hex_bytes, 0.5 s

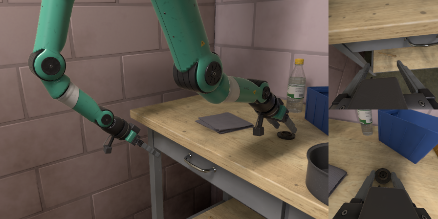R 381 351 874, 59 64 49, 64 0 -77, 47. L -67 472 986, 59 70 40, 56 0 -83, 80. Base. Camera 1287, -1 30 95, 100 3 0

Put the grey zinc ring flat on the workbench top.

7D48048597FB822804699800800800800800800000800800800
